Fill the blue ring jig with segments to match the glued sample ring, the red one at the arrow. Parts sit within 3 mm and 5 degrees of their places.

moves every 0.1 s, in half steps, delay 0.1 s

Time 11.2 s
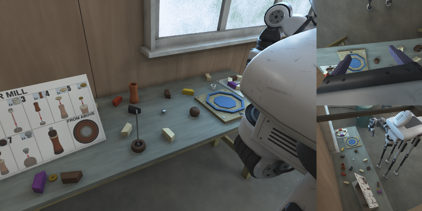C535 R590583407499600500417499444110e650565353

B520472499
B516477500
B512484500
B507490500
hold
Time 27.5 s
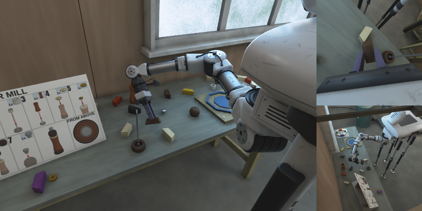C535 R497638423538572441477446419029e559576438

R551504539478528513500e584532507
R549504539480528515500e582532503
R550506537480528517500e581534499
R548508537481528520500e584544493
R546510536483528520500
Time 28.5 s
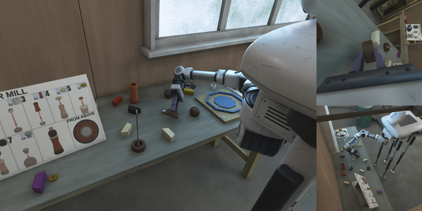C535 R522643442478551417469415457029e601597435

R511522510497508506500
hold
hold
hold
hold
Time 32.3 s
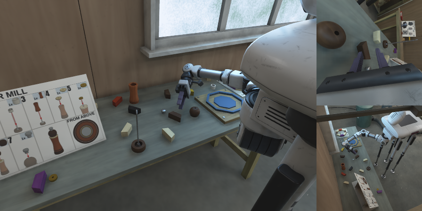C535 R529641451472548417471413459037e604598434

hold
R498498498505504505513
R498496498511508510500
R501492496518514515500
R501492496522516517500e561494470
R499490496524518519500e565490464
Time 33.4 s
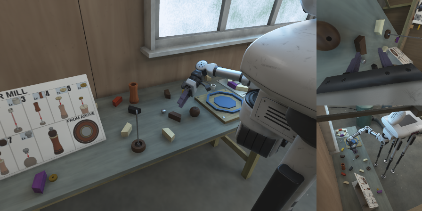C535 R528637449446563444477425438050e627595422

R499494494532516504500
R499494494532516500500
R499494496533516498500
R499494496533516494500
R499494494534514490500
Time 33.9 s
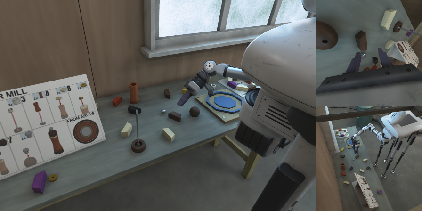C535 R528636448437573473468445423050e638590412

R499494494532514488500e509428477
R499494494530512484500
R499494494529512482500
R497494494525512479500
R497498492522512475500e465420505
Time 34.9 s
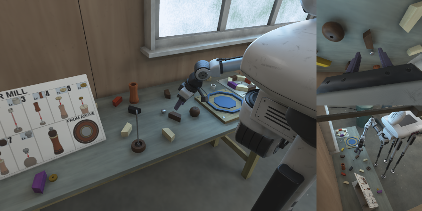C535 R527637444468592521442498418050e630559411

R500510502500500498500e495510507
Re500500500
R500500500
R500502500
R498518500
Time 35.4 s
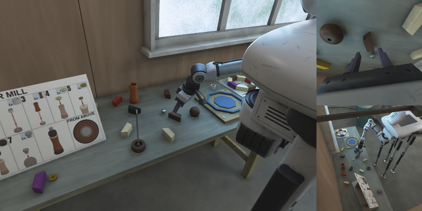C535 R526640444471593521442500419050e628563414

R494534501
R492544503
R493546505
R496538503
R497526504
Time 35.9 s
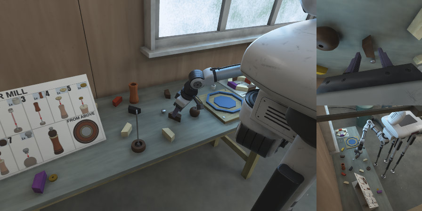C535 R525648445471593521442500419050e627568418

R498514502500500498500
hold
hold
R502500500500500500460
R500500500500500500460
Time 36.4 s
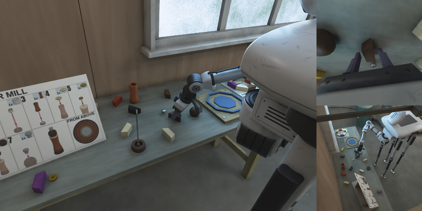C535 R524652445471594521442500419050e625570419

R500500500500500500460
R500500500500500500460
R500500500500500500468
hold
hold
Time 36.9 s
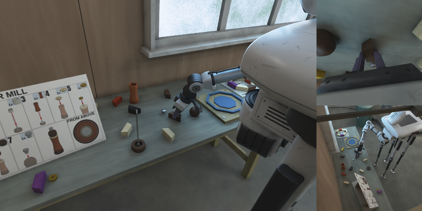C535 R524652445471594521442500419027e626570419

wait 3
R504476497500502502500e506482489
R514450498497502506500e522470471
R537432513499506510500e545476450
R559432530500510512500e563490434
R577440543503512508500e568494426
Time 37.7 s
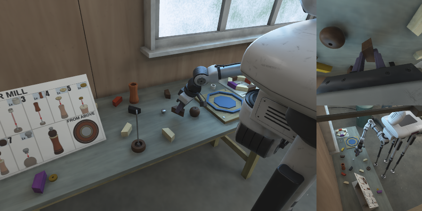C535 R529641447468592521439497421027e631566414

R591454546505514505500e558496427
R601480548504518497500e547494436
R607500549503524494500e536494444
R606514550503530496500e528502453
R604516554500534500500e528510459
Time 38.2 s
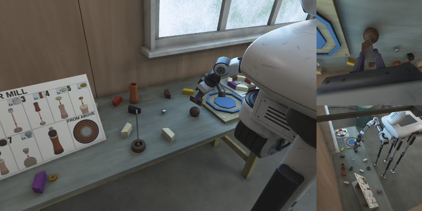C535 R554635459471591530427499432027e645564396

R602516554496532497500e518506472
R599514547493526493500e508502485
R580518533495520493500e506500489
R558524516497516496500
R531516506499510496500
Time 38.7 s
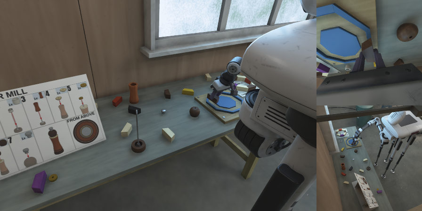C535 R578639471481593532413499451027e650566389

R512506502
hold
hold
R498508500500500502500
R496518501497502504500
R496522501
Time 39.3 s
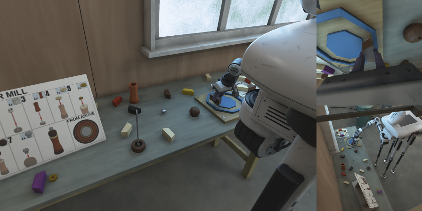C535 R581641472483593532411500454027e650567388

R498520500
R498518498
R500516500
R500512500
R500508500
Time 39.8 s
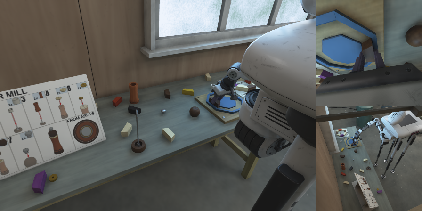C535 R581646472483593531411498455027e650570390

hold
hold
hold
R500500500500500500523
hold
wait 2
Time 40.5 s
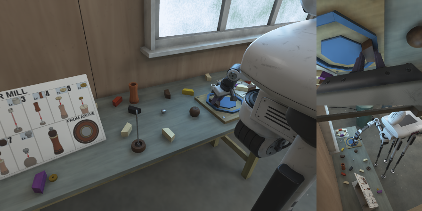C535 R581647472483593531411498455028e650571390

hold
hold
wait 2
R499474496e497480494
R493448491500498500540e496466487
R469432490502494498540e490464497
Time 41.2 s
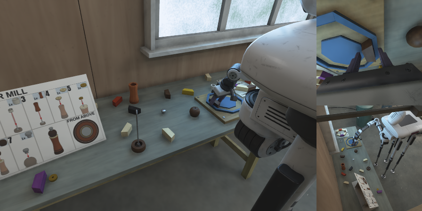C535 R580646471482593531411498455050e650569389

R439432492504488501540
R412440492506484501540e484498532
R400450493506482501540e475508549
R392460494506482501533e464498558
R388466495506482501500e454486560
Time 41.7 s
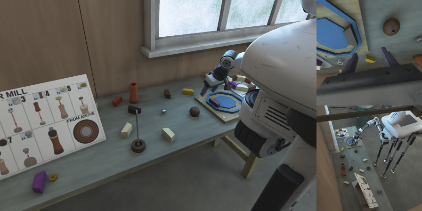C535 R564629469479592533416500445075e646565395

R386474495506480503500e447486562
R384480495506480503500e443488563
R384486493504480503500e437492564
R384490493504480503500e431496563
R384492495504480503500e427500561
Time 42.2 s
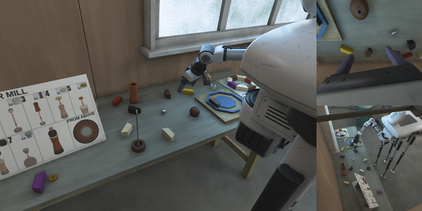C535 R534623467472590532427502431094e631562411

R384494495504480503500e424502558
R384498495504480503500e420508556
R384500495503480504500e414508551
R382500492503480504500e415510545
R384500493504480503500e412512541
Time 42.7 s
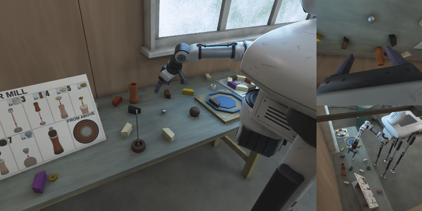C535 R503622465465589529441503419094e610562426

R384500493502478502500e410514536
R384502495501478504500e407518532
R384504495501480504500e406524528
R386506493501480504500e404526522
R386510493499480504500e405526516
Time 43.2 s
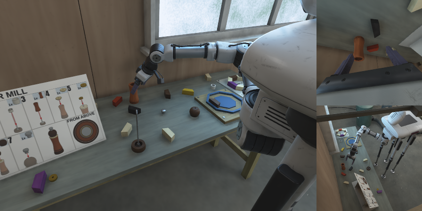C535 R472622463457587523457503410094e585567436

R386514493499480504500
R386518495499480504500
R386522495501480504500
R388528495501480504500e396538490
R392532494499480504500e395534482
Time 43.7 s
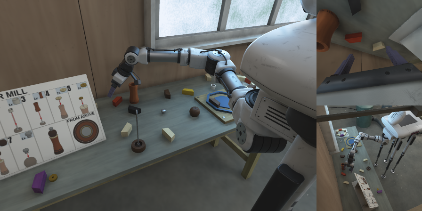C535 R441626462451586514475501403094e558576438

R396538496499482504500
R404542497499484504500
R426546498500488502500
R450540499500492502500
R476524501
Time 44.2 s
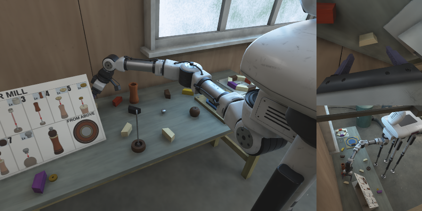C535 R415637460448585505491500400094e532587430

R494508503
hold
hold
R495516505500502500500
R489534509
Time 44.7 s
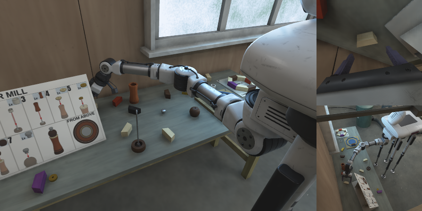C535 R412640460447585504492500400094e528590429

R487544508500502500500
R487544506
R490536503
R492526501e485510492
R496514499e492500497
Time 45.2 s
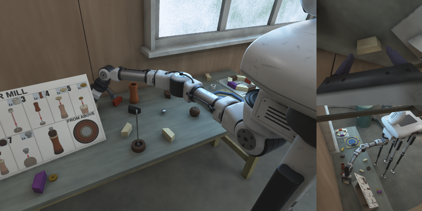C535 R409650462447585505491500400094e524596426

hold
hold
R500498500500500500460
R500500500500500500460
R500500500500500500460
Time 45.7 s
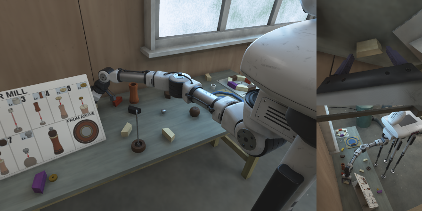C535 R409651462447585505491500400094e523596425

R500500500500500500460
R500500500500500500460
R500500500500500500490
R500500500500500500490
R500500500500500500490
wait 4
R510476499500502500500
R523452497500504500500
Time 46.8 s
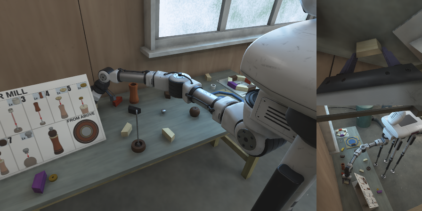C535 R409651462447585505491500400073e523596425

R549444494504512503500
R576452488504522503500e605444546
R599466487504530503500e613440543
R609478486502532502500e613442531
R614486493502532502500e608446520
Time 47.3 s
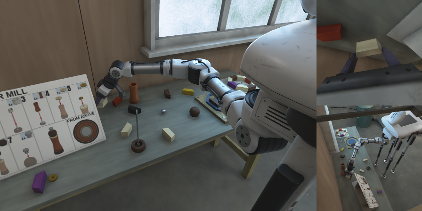C535 R427639459448583517473503404073e543584435

R615490499500534500500e599454511
R616492507496532497500e592462504
R615496515494530497500e591470500
R616496522492530497500e589476496
R616496526492530499500e588478492
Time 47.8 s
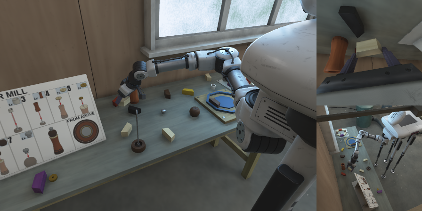C535 R457637461455584530446501416073e570573438

R615498529494530499500e584482487
R613498531494530499500e585484483
R613498533494530499500e582484479
R612496535496532501500e580486474
R612498535498532502500e581488470
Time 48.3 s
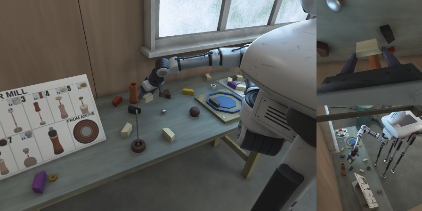C535 R487636469464586536425497433073e593568434

R612498537498532502500e577490468
R612498537500532502500e573490465
R612496537501532504500e568492463
R612496537502532502500e566492460
R612498537502532502500e560494460
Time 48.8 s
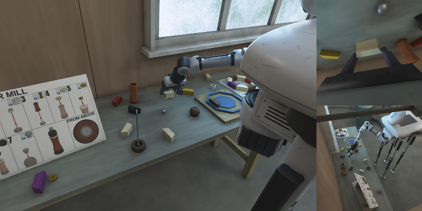C535 R517635478474585545409494458073e614565426

R612498537504532503500e556494459
R612498537504532501500e552494459
R612498535504532499500e546492460
R613500533502530498500e543500461
R615500531502528498500e549528464
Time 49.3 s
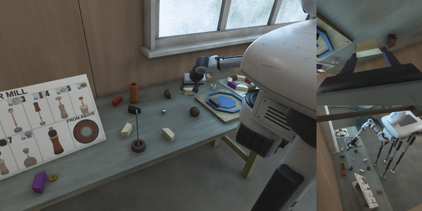C535 R547635488487583554401494486073e628564415

R615500531500528498500e547534466
R615502531501528496500e537514467
R613502529501526496500e526500469
R615504527499526496500e524500471
R616506526497524496500e522502475
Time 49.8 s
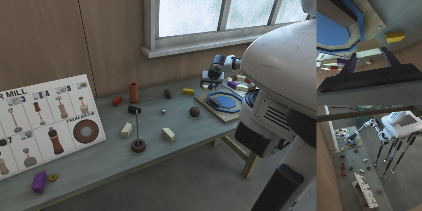C535 R577635497503583555401496511073e639568406

R612508525497524496500e517504480
R604512524498522498500e514508484
R584520519498516498500e511512489
R559522512498510498500e506512497
R529514506498506498500
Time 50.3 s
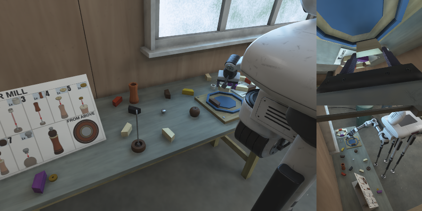C535 R603639503515585551404499528073e644570401

hold
hold
hold
R500510498500500502500
R500520498
R500524498500500502500
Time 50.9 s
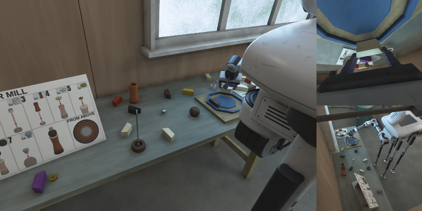C535 R605641503516585550405500530073e644571401

R498520500
R498518500
R500516500
R500512500
R500508500
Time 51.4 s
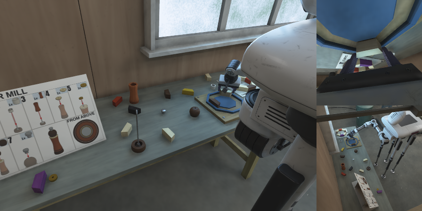C535 R605646503515585550405499530073e645575401

hold
hold
R500500500500500500517
hold
hold
hold
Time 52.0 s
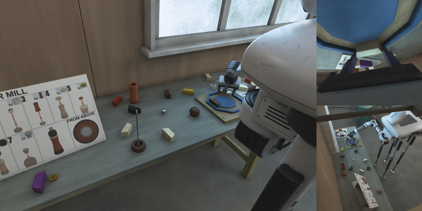C535 R605647503515585550405499530073e645575401

hold
hold
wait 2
R495478493e499480494
R484456484498498500461e500466488
R458448470499490496500e495462491
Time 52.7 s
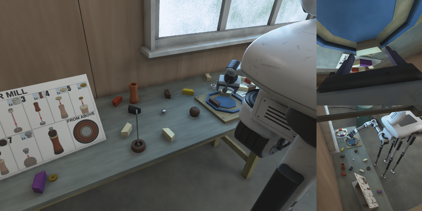C535 R604644502515585550405499530090e645574401

R430456462497484494500e490462499
R411470456497478492500e483466508
R403478455497476492500
R399484452497476492500e485504522
R397484454497476492500e482512530
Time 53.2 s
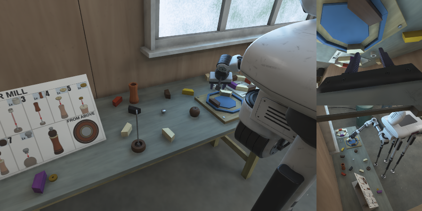C535 R584635491512585551401506513050e641565401

R399488452497476494500e474498531
R400486450499476494500e468482530
R400486450499476494500e464480531
R400486450499478494500e464504540
R400486448500480498500e466520542
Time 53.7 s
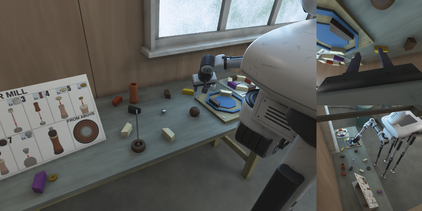C535 R557631477507585552401513491051e634563409

R400484446500480500500
R405480443502482500500
R405480439502486502500e451488536
R407478437501488506500e447486533
R410478436499490508500e443486533
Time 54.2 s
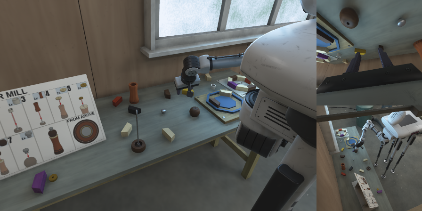C535 R532626462498585553404513476051e623564419

R410478434499494510500e441490533
R408480431496496512500e433492533
R408484431494496513500e431494531
R408486433494496513500e427496531
R408488433494496513500e422498528
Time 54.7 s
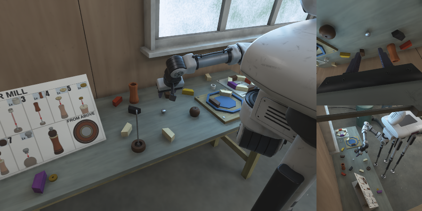C535 R508621444487585551404503471051e606561428

R408488433492496511500e414498525
R408492431492496511500e412500523
R406494433493496509500e405498518
R406494433491496509500e402500511
R408496433491498507500e402502507
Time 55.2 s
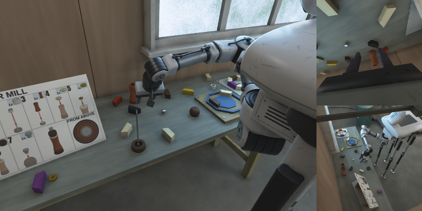C535 R484619426478587545405492468051e582561434

R408498433491498507500e399504501
R408500433491496505500e396502492
R410500432494496503500e399502487
R410500432494498503500e398506480
R410502432494498503500e398508474
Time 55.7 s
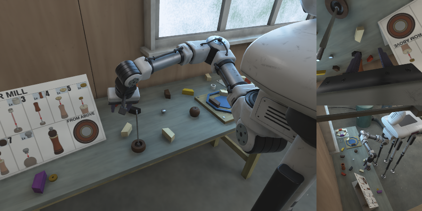C535 R460618408474589538407486467051e555561433

R413506430494498501500e399510468
R415506428494500499500e400508460
R415508428496500499500e403512455
R417510428498500500500e406510447
R419514427498500498500e409514441
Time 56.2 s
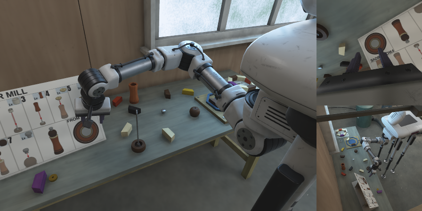C535 R437620389474591533407485468051e528563423

R421516423499500496500e410516434
R424520421499502496500e413520426
R428522422501502494500e418520418
R430526422501502494500e423524413
R434530419501502492500e428528406
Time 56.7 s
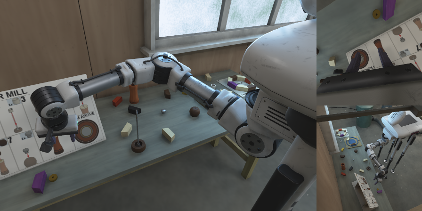C535 R417625369479592533405490469051e504568404

R438534419501504492500e429534396
R442542422501504490500e440538391
R449546427501504490500e448540388
R463548447503502492500
R476544467503502496500
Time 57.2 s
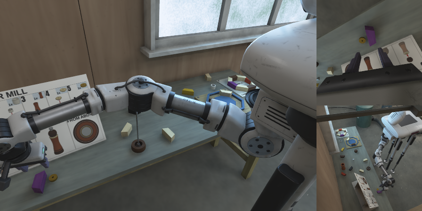C535 R402635348489593534404499473051e487577376

R487526488
hold
R500500502
hold
R500504500
